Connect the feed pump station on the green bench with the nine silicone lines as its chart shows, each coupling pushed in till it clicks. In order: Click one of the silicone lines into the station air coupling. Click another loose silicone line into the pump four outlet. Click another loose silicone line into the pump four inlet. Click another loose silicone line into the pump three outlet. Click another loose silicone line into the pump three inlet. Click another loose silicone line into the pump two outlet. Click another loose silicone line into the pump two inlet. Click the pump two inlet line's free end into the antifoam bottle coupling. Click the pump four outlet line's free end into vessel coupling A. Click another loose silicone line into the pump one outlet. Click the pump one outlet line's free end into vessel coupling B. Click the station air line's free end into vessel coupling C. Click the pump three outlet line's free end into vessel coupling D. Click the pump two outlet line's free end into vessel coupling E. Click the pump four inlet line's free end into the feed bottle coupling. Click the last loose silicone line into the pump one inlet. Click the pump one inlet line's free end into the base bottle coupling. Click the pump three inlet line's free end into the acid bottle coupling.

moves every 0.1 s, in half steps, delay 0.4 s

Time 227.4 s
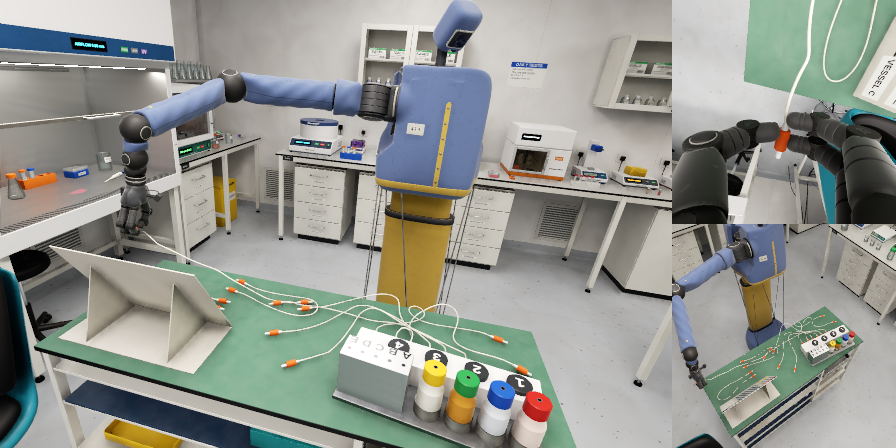C522 R333635542486599503492502400006t500484658i515512660m485514660e403513626

R494498506
R494498506
R493496507
R491496506
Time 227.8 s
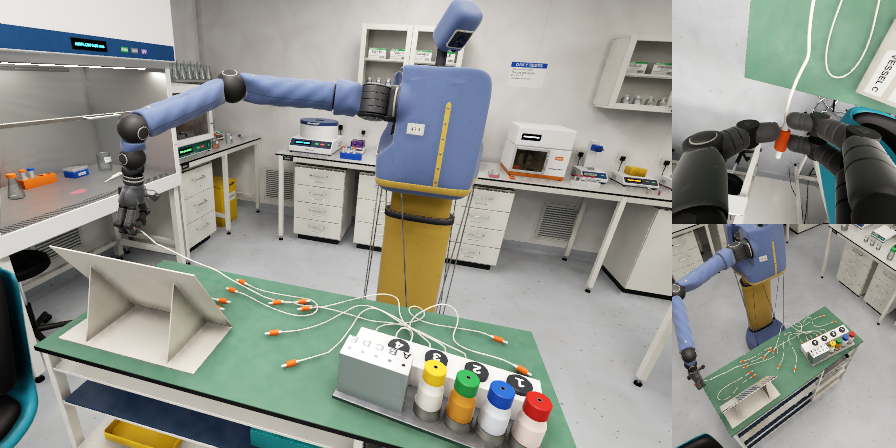C522 R331635543486599503492502400006t500484658i515512660m485514660e403513625

R493498507
R494498506
R493496507
R491496506
